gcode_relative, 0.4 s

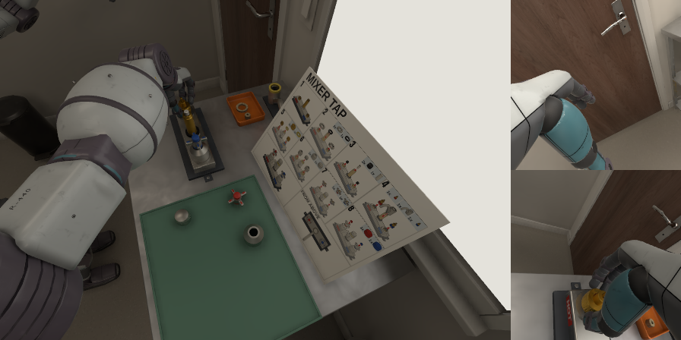R 728 -5 76, 2 0 -100, 58 82 1, 41, tips 21 27 153, 33 89 155, 9 89 154. L 705 475 205, 0 0 -100, -100 0 0, 119, tips 22 14 152, 30 -130 154, 6 -130 154. Base. Camera 691 -611 618, 23 47 -85, 91 -41 2

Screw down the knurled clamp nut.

T1 G91 G1 X0.2 Y-0.3 Z-0.3 A-0.8 B-0.1 C30.9 S41.3
